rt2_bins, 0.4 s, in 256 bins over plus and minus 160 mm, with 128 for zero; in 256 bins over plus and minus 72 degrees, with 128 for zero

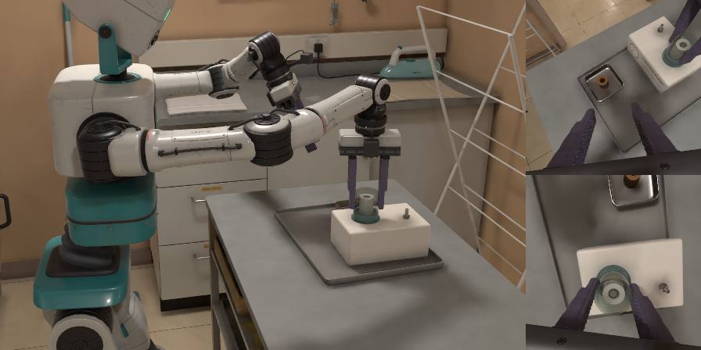R 601 -120 129, 0 0 -100, 99 -17 0, 52. L 520 93 205, 44 -14 -89, -30 -95 0, 59. Base. Camera 166 -1543 758, 13 92 -36, 99 -14 0

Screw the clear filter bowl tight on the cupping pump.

0 128 128 128 128 128 104 170 128 128 128 128 128 128 137 128 128 128
